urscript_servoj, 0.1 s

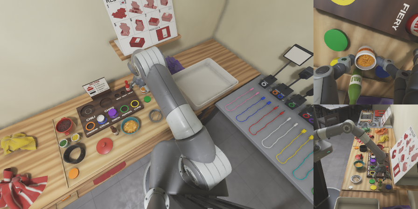R joints -33 64 -7 74 -13 47 -31, 664 297 58, 9 -8 -99, 66 75 0, 46, tips 0 -37 176, 30 114 166, 0 33 178, -30 114 166. Torso joints 870. Base. Camera 7 159 922, 51 2 -86, 4 -100 0
servoj([-0.5829, 1.1095, -0.1274, 1.2862, -0.2209, 0.8273, -0.5345])
rq_move(178)
set_thumb([0.000, -0.037, 0.176])
set_index([0.030, 0.114, 0.166])
set_middle([0.000, 0.033, 0.178])
set_ring([-0.030, 0.114, 0.166])
set_torso([0.870])
set_base([0.000, 0.000, 0.0000])

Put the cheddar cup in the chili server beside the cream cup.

servoj([-0.5837, 1.0917, -0.1279, 1.3021, -0.2222, 0.8290, -0.5357])
rq_move(202)
set_thumb([0.000, -0.031, 0.175])
set_index([0.030, 0.106, 0.170])
set_middle([0.000, 0.025, 0.176])
set_ring([-0.030, 0.109, 0.169])
set_base([0.000, 0.000, 0.0004])
